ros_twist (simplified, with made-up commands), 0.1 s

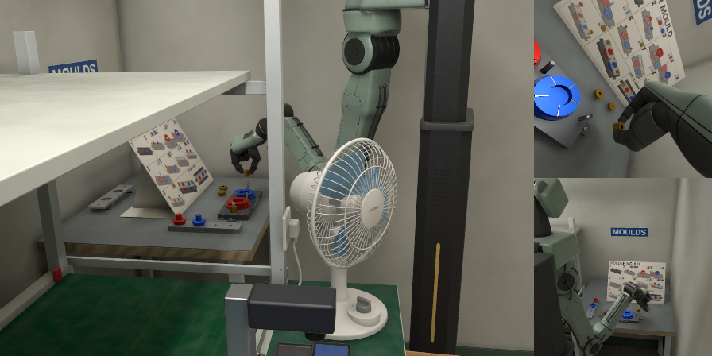R 545 -256 882, 13 -40 -91, 99 15 7, 5, tips 19 38 148, 21 71 150, 8 53 78, -13 50 70. Base. Camera -149 1437 1371, 33 -90 -27, -94 -33 -3

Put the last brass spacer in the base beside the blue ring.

twist: {linear: {x: -0.069, y: 0.169, z: 0.012}, angular: {x: 0.00, y: 0.00, z: 0.00}}
gripper: {position: 0.000}
thumb: {thumb_x: 0.000, thumb_y: 0.000, thumb_z: 0.000}
index: {index_x: 0.000, index_y: 0.000, index_z: 0.000}
middle: {middle_x: 0.000, middle_y: 0.000, middle_z: 0.000}
ring: {ring_x: 0.000, ring_y: 0.000, ring_z: 0.000}
cmd_vel: {linear: {x: 0.000, y: 0.000}, angular: {z: 0.00}}
